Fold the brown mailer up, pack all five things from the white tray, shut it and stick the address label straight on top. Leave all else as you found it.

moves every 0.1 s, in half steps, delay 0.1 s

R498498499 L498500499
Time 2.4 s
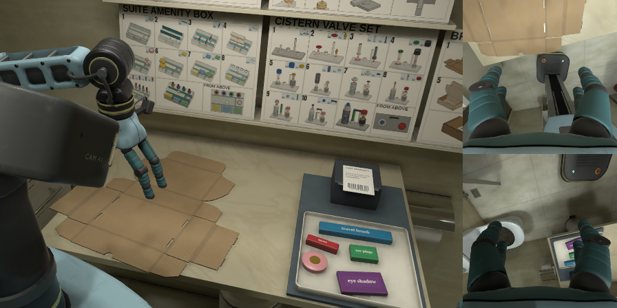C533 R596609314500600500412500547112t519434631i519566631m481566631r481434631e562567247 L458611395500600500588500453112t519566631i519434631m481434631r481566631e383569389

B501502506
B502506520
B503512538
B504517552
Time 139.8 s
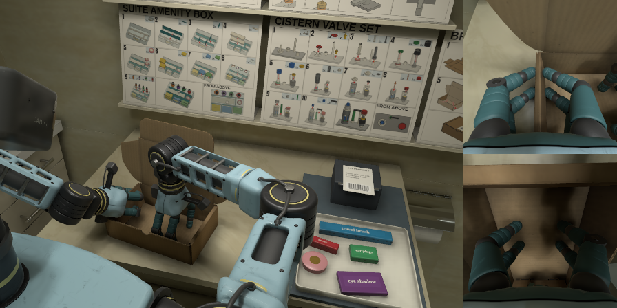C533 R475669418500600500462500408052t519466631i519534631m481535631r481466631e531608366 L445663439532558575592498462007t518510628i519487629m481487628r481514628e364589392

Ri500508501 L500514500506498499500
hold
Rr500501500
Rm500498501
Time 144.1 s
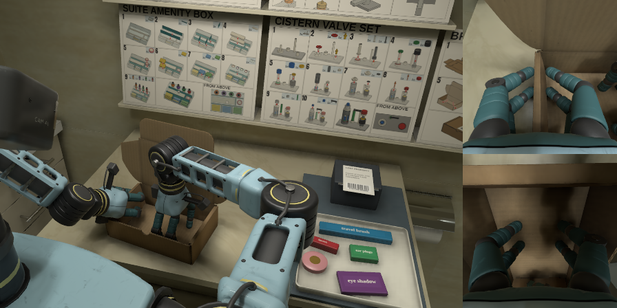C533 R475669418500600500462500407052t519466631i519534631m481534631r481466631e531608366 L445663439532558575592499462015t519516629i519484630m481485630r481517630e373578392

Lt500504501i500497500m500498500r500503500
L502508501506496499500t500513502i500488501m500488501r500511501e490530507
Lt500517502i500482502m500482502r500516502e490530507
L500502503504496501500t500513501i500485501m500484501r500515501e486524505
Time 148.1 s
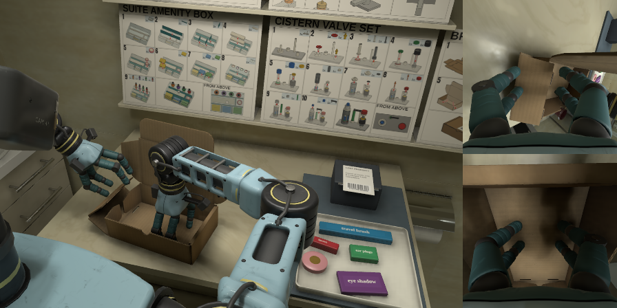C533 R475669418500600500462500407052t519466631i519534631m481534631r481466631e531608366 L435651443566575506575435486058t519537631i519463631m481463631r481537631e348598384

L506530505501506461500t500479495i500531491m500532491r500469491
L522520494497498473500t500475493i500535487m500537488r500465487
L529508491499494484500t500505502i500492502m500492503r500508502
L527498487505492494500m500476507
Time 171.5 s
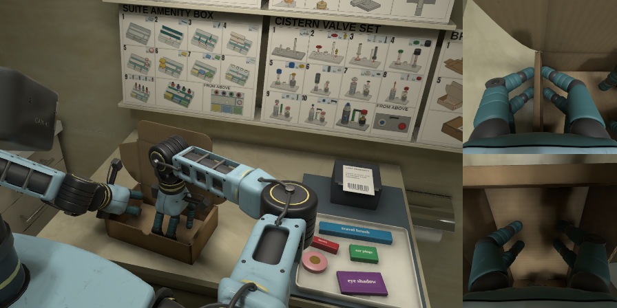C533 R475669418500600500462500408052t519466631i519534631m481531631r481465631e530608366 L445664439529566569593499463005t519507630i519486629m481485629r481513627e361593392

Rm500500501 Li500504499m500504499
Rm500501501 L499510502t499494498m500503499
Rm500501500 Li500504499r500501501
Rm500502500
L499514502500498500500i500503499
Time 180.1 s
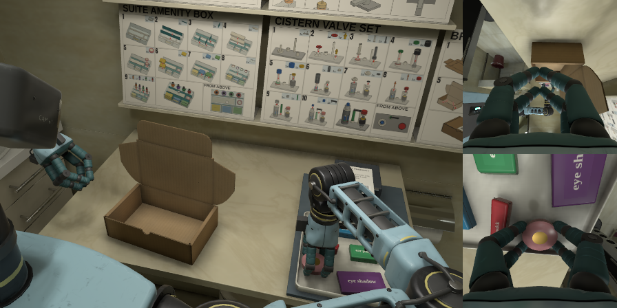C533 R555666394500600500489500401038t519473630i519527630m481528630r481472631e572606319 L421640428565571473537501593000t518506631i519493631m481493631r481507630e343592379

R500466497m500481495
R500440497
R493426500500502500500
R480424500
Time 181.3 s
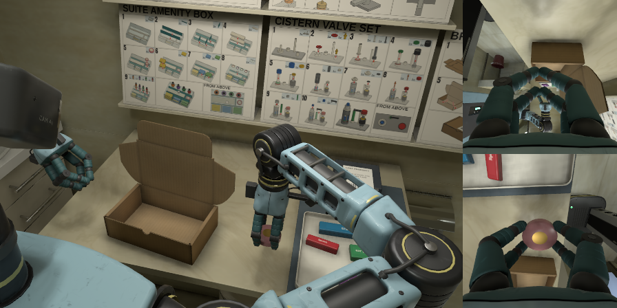C533 R525648397501600500473500404037t519473630i519527630m481527630r481472631e567601332 L421640428565571473537501593000t518506631i519492630m481493631r481507630e343593379

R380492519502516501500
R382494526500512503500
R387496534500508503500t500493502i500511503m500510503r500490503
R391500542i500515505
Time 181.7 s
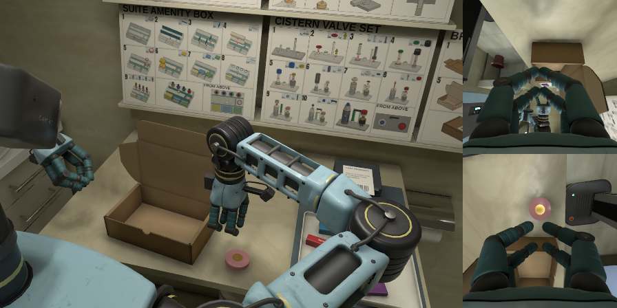C533 R504647401501600500464500407011t519483628i519511626m481511626r481489626e559600345 L421640428565571473537501593000t518506631i519492630m481493631r481507630e343593379

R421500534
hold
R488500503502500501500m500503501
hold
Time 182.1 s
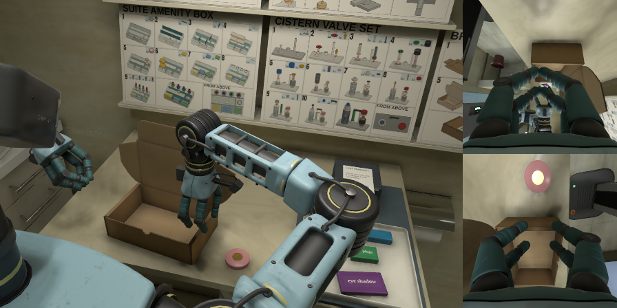C533 R492647407500600500463500407035t519474631i519525631m481525631r481475631e549600356 L421640428565571473537501593000t518506631i519492630m481493631r481507630e343593379

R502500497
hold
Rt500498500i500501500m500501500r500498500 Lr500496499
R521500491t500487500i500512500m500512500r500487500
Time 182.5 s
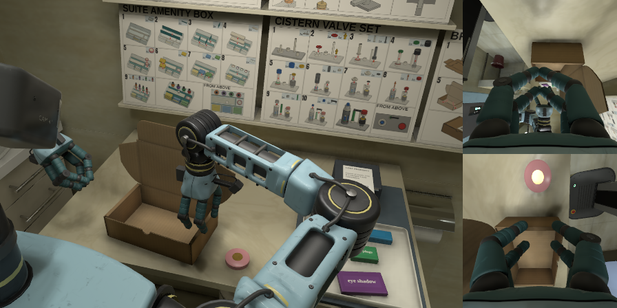C533 R492647407500600500463500407035t519474631i519526631m481526631r481474631e549600356 L421640428565571473537501593000t518506631i519492630m481493631r481507630e343593379

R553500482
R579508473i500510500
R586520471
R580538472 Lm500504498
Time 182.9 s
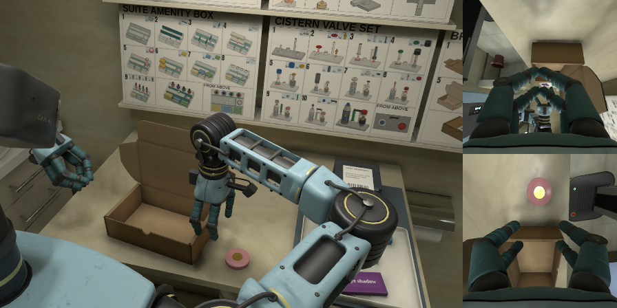C533 R500648404500600501463501407059t519462631i519537631m481537631r481463631e554600351 L421640428565571473537501593000t518506631i519492630m481493631r481506631e343593379

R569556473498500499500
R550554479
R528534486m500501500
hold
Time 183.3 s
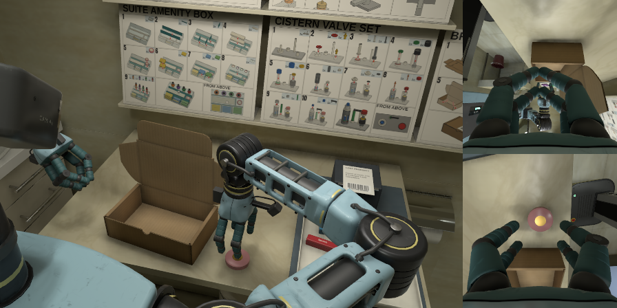C533 R512656400500600500463500407060t519462631i519538631m481538631r481462631e561604342 L421640428565571473537501593000t518506631i519492630m481493630r481506631e343593379

hold
hold
R500528500
R500554500
R501568498
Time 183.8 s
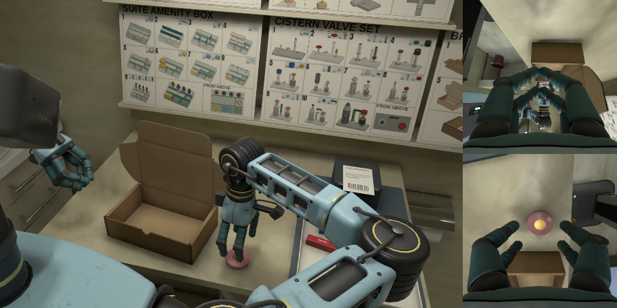C533 R512658400500600500463500407060t519462631i519538631m481538631r481462631e562605341 L421640428565571473537501593000t518506631i519492630m481493630r481506631e343593379

R501560498t500506500i500494500m500494500r500506500
R500540497t500512500i500488500m500488500r500512500 Lm500503499
R500520497t500512500i500488500m500488500r500512500
Rt500503500i500496499m500496499r500505500
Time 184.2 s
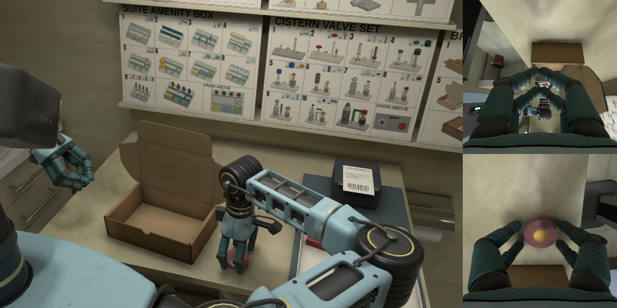C533 R512669400500600500463500407050t519467631i519533631m481534631r481466631e562609341 L421640428565571473537501593000t518506631i519492630m481493630r481506631e343593379

Rt500506499i500489498m500489498r500510498
Rt500511497i500482495m500482495r500517495 Lr500497498
Rt500513497i500480495m500480495r500520495
hold
R503498500m500481495r500518495 Lr500497499
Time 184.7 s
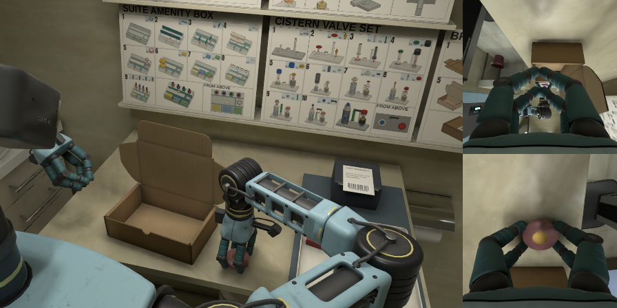C533 R512670400500600500463500407038t519474630i519528631m481528631r481473631e562609341 L421640428565571473537501593000t518506631i519492630m481493631r481506630e343593379

R503476500
R501452498
R500426497
R498416496
R494414501
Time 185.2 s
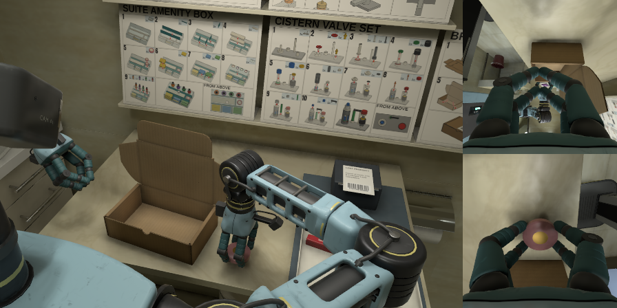C533 R512663400500600500463500407038t519474630i519528631m481528631r481473631e562607341 L421640428565571473537501593000t518506631i519492630m481493631r481507630e343593379

R483422507e486466519 Le502500501
R455442521
R425464535
R403482545
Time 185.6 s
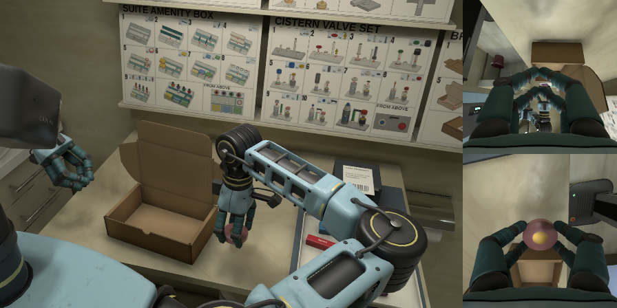C533 R509650401500600500463500407038t519474630i519528631m481528631r481473631e560601344 L421640428565571473537501593000t518506631i519492630m481493631r481507630e343593379

R392490550
R388496549
R388498549
R388500549
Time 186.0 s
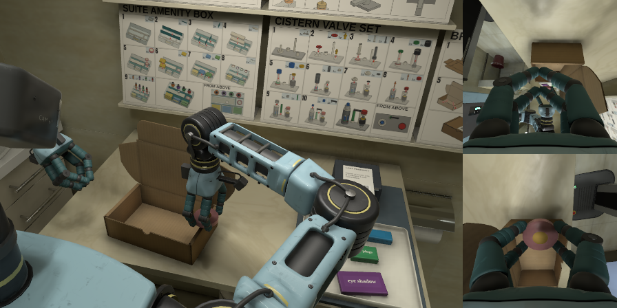C533 R492647410500600499463499407038t519474630i519528631m481528631r481473631e547600358 L421640428565571473537501593000t518506631i519492630m481493631r481507630e343593379

R388502549 Lr500496499
R386502548
R386502548
R388502549 Lm500504498
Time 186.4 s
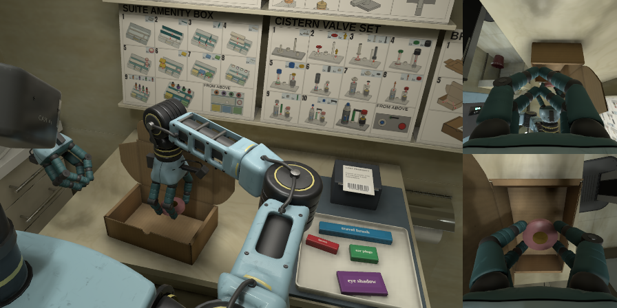C533 R472647419501600499463499407038t519474630i519528631m481528631r481473631e528599368 L421640428565571473537501593000t518506631i519492630m481493631r481506631e343592379

R395502545
R428500532
hold
hold
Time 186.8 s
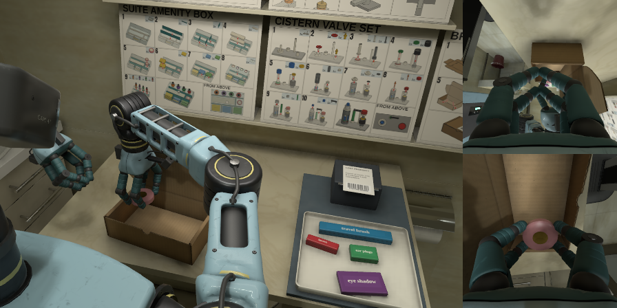C533 R454648427501600499463499407038t519474630i519528631m481528631r481473631e506599371 L421640428565571473537501593000t518506631i519492630m481493630r481506631e343592379

hold
hold
R500500497
hold
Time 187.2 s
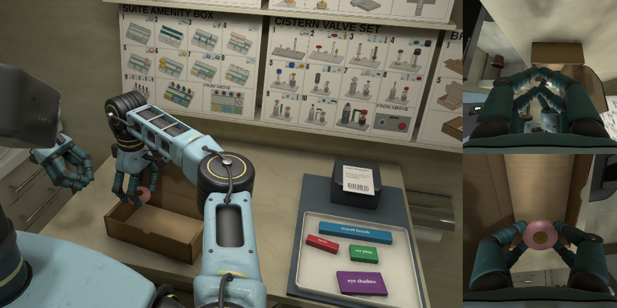C533 R453648428500600500463500407038t519474630i519528631m481528631r481473631e505598371 L421640428565571473537501593000t518506631i519492630m481493630r481506631e343592379

R500504497
R502526497 Lr500497498
R504554498
R502576497
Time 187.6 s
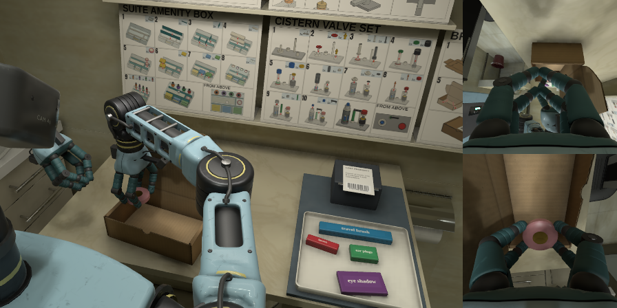C533 R452649428500600500463500407038t519474630i519528631m481528631r481473631e504599371 L421640428565571473537501593000t518506631i519492630m481493630r481506631e343592379

R502584497
R500574497
R502560497
R502540497 Lm500503499
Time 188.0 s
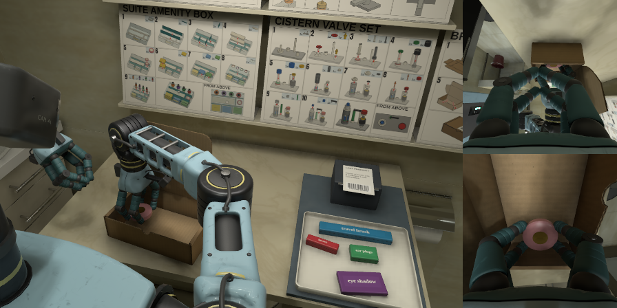C533 R452663428500600500463500407038t519474630i519528631m481528631r481473631e504606371 L421640428565571473537501593000t518506631i519492630m481494630r481507630e343592379

R502524497
R501510498
Rt499508498i500485496m500486496r500514496
Rt500503499i500495499m500495499r500505499
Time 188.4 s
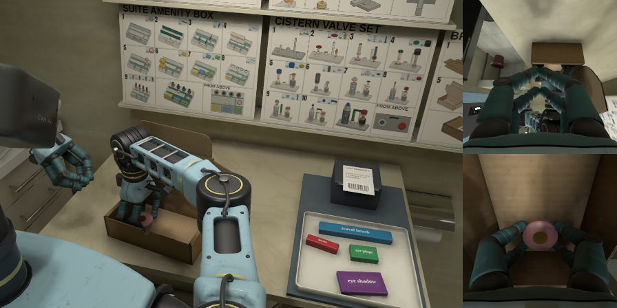C533 R452669428500600500463500407038t519474630i519528631m481528631r481473631e504608371 L421640428565571473537501593000t518506631i519492630m481493630r481506630e343592379

Rt500499500i500501500m500501500r500499500
Rt500497500i500503500m500503500r500497500
Rt500495500i500505500m500505500r500495500
Rt500492500i500507500m500507500r500493500
Ri500505500m500505500
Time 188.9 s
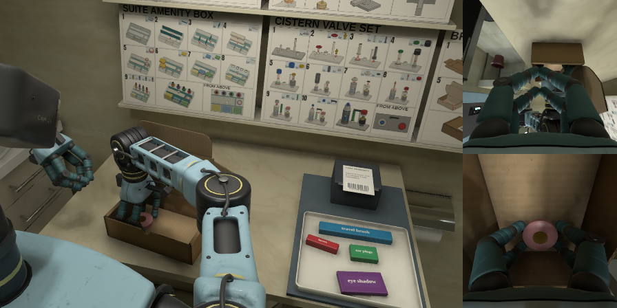C533 R452669428500600500463500407045t519470630i519531631m481531631r481470631e504608371 L421640428565571473537501593000t518506631i519492630m481493630r481506630e343592379

hold
hold
R502496497
R502488497
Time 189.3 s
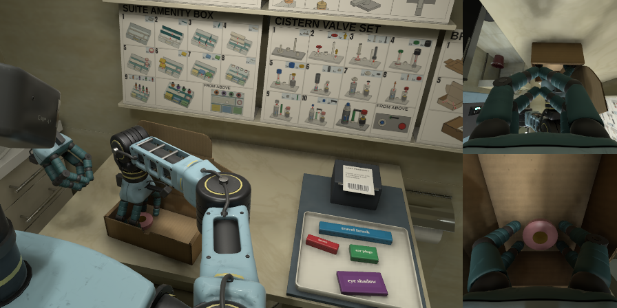C533 R452669428500600500463500407056t519464630i519536631m481536631r481464631e504608371 L421640428565571473537501593000t518506631i519492630m481493630r481506630e343592379

R502456497
R502422497
R505398494
R513398489t499494500i500506500m500506500r500494500
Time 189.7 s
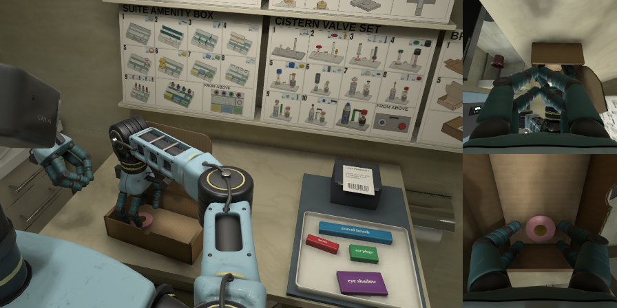C533 R453660428500600500463500407056t519464630i519536631m481536631r481464631e505605371 L421640428565571473537501593000t518506631i519492630m481493630r481506630e343592379

R535422479
R563448464
R588474450i500503500r500497500
R603488444
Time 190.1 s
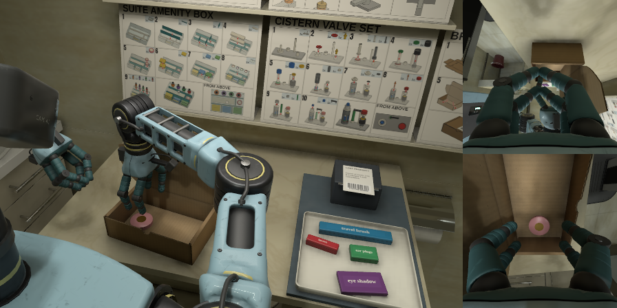C533 R459647424500600501463501407067t518458630i519541631m481541631r481459631e512599371 L421640428565571473537501593000t518506631i519492630m481493630r481506630e343593379

R611498439
R612500438
R612500438
R612500438
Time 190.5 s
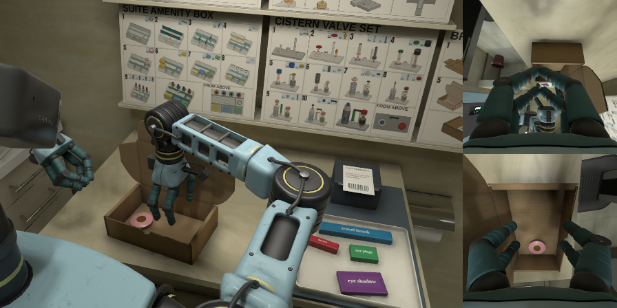C533 R478646415500600502463501407068t518458630i519542631m481542631r481458631e533599365 L421640428565571473537501593000t518506631i519492630m481493630r481506630e343593379

R613502439
R613502439
R616504443497498500500
R615504447497496500500 Lr500496499
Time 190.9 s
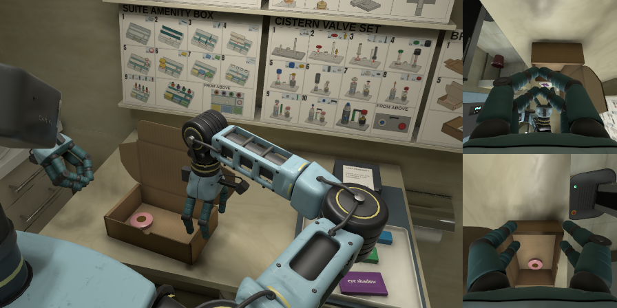C533 R497646405500600501463501407068t518458630i519542631m481542631r481458631e551600354 L421640428565571473537501593000t518506631i519492630m481493630r481506630e343593379

R619506455498492499500
R620508461497488498500
R622510465497484498500
R622512468498484499500
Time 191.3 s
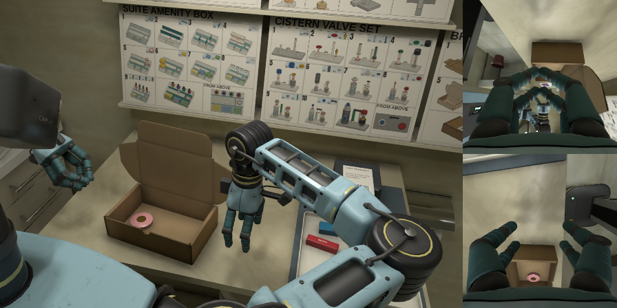C533 R517647397500600501468501405068t518458630i519542631m481542631r481458631e564601339 L421640428565571473537501593000t518506631i519492630m481493631r481506631e343593379

R623512471498484499500 Lm500504498
R623510471498484499500
R622510472498484499500
R620510471501484498500
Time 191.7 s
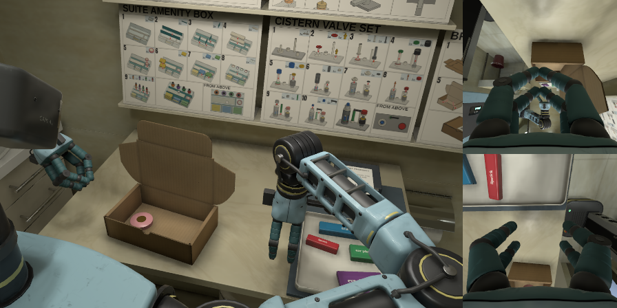C533 R539649392499600500478500402068t518458630i519542631m481542631r481458631e570603325 L421640428565571473537501593000t518506631i519492630m481493630r481506631e343593379

R620510471501484498500
R621510469501484498500
R621510469500484497500
R620510471500484497500
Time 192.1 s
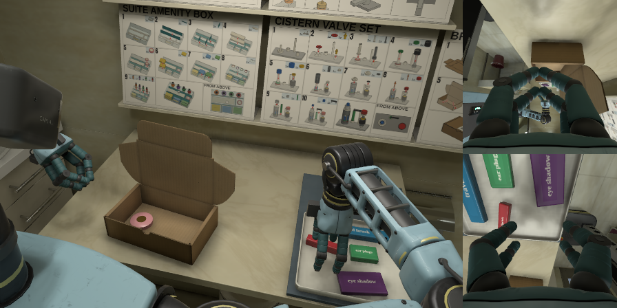C533 R560651388499600500488500401068t518458630i519542631m481542631r481458631e573603313 L421640428565571473537501593000t518506631i519492630m481493630r481506631e343593379

R610508474500484497500
R594508477500486497500
R561506485
R527506493
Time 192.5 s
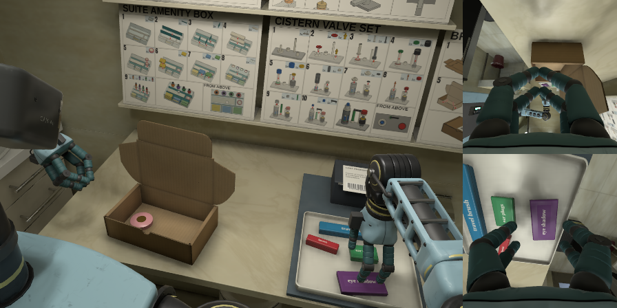C533 R579653383500600500497500400068t518458630i519542631m481542631r481458631e574603307 L421640428565571473537501593000t518506631i519492630m481493630r481506631e343593379

hold
R498500499500500500500
R498498499
Lm500503499r500497499
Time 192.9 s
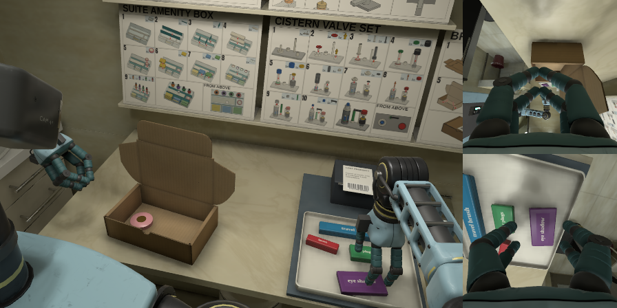C533 R581654383500600500498500400068t518458630i519542631m481542631r481458631e574604307 L421640428565571473537501593000t518506631i519492630m481493630r481506631e343593379

hold
hold
Lr500497498
hold
R497498498
hold
R498498499
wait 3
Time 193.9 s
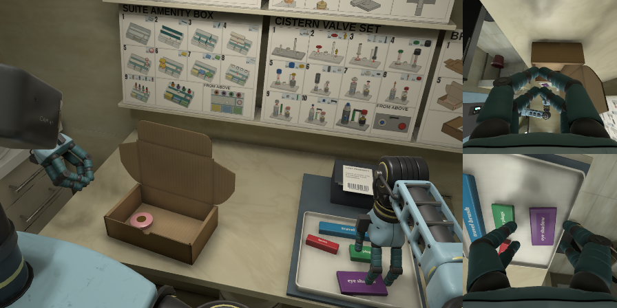C533 R580654383500600500498500400068t518458630i519542631m481542631r481458631e574604307 L421640428565571473537501593000t518506631i519492630m481493631r481506630e343593379

R507524497
R514548495
R514560495e502504501
R507554497t500507500i500494500m500493500r500507500
R501540498t500503500i500497500m500497500r500503500
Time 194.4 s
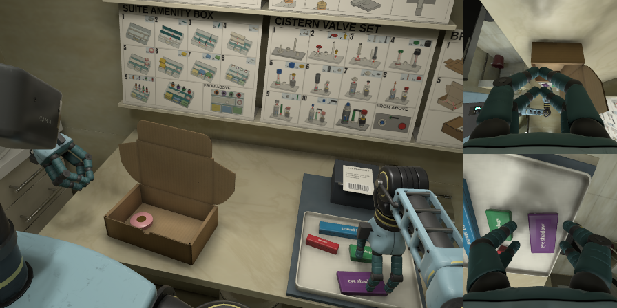C533 R582660383500600499497499400068t518458630i519542631m481542631r481458631e574604307 L421640428565571473537501593000t518506631i519492630m481493631r481506630e343592379

R500528497t500507500i500490500m500490500r500510500
Rt500505500i500499500m500499500r500505500
Rt500505500i500501500r500505500
R498500499t500501500i500498500m500498500r500501500
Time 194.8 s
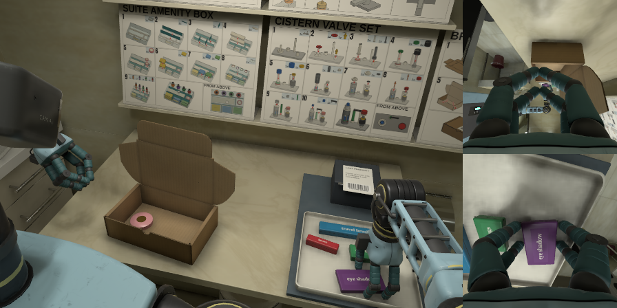C533 R583666383500600500498500400055t518465630i519536631m481535631r481465631e574605307 L421640428565571473537501593000t518506631i519492630m481493631r481506630e343592379

Rt500505500i500489499m500489499r500509499
Rt500510499i500481497m500481497r500517497
R498498499t500513498i500479496m500479496r500521496 Lm500504499
R498488499 Lr500496499
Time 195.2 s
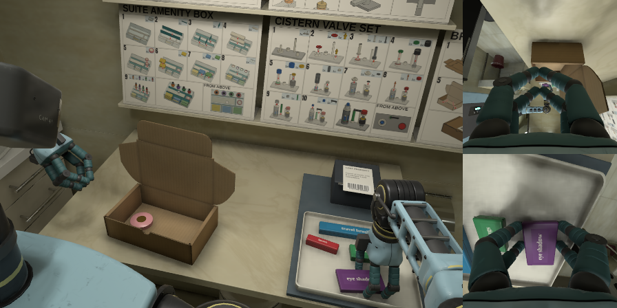C533 R583666383500600500497500400050t518467631i519534631m481534631r481467631e574605307 L421640428565571473537501593000t518506631i519492630m481493631r481506630e343592379

R500472497
R500450497 Lm500504498
R497434498
R490432500
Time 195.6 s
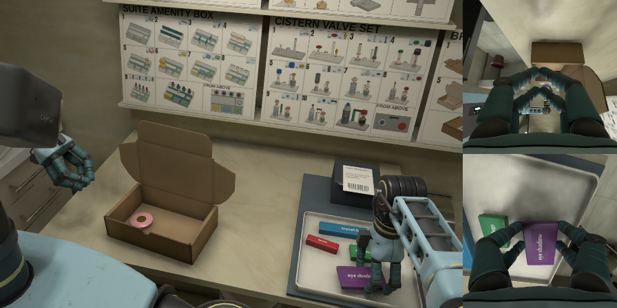C533 R583662383500600500497500400049t518468631i519533631m481533631r481468631e574604307 L421640428565571473537501593000t518506631i519492630m481493631r481506631e343592379

R478438504500502500500
R449454510500506500500
R419466516500510500500
R397480519500514500500 Lm500503498
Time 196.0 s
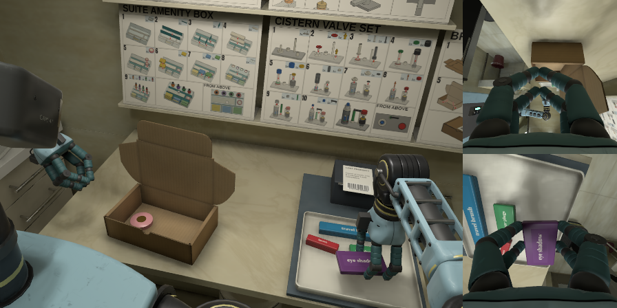C533 R579652384500600500496500400049t518468631i519533631m481533631r481468631e574603307 L421640428565571473537501593000t518506631i519492630m481494631r481506631e343592379

R386488521500516500500 Lr500497498
R382492523499516502500e494494545 Le502502501
R379494523499516502500
R379494523499516502500
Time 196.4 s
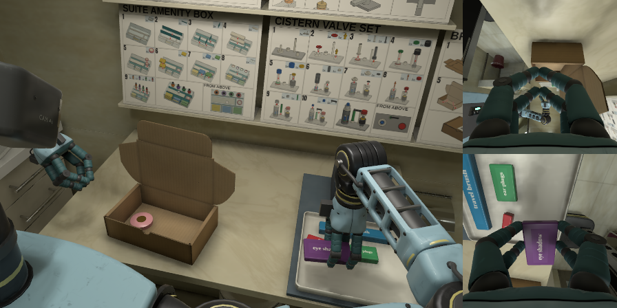C533 R561649388501600500487500401049t518468631i519533631m481533631r481468631e573602312 L421640428565571473537501593000t518506631i519492630m481493630r481506630e343592379

R379494523500516503500
R379494523500514503500
R379494523500514503500
R379494523500514500500
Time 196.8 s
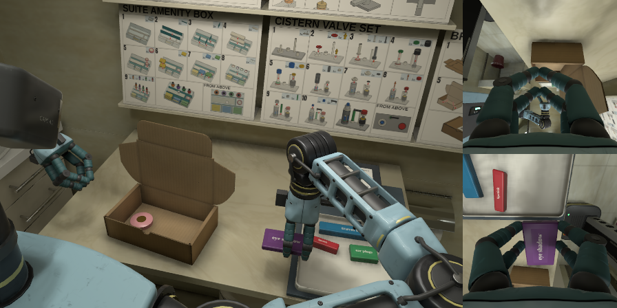C533 R540648392500600500478500402049t518468631i519533631m481533631r481468631e571602323 L421640428565571473537501593000t518506631i519492630m481493630r481506630e343593379

R382494523500516500500e464492580 Le502500501
R382494526502516501500
R383494529500516503500
R387496534500512503500
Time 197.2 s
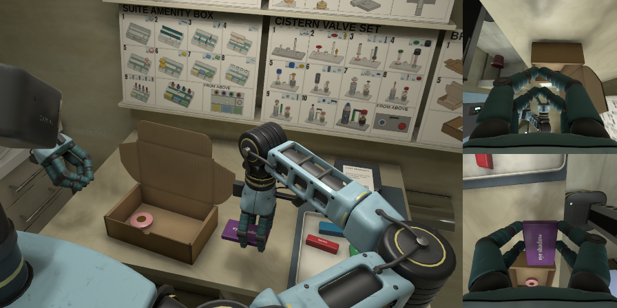C533 R519647397501600500469500405049t518468631i519533631m481533631r481468631e565601336 L421640428565571473537501593000t518506631i519492630m481493630r481506630e343593379

R391498542500508503500
R395500552502504501500
R398502559
R400502566
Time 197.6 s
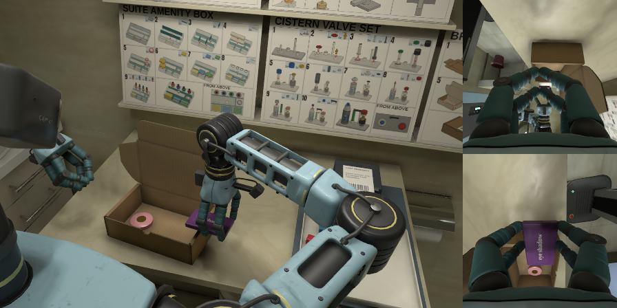C533 R499647404500600499463499407049t518468631i519533631m481533631r481468631e554600351 L421640428565571473537501593000t518506631i519492630m481493630r481506630e343592379

R407504563
R435502545
hold
hold
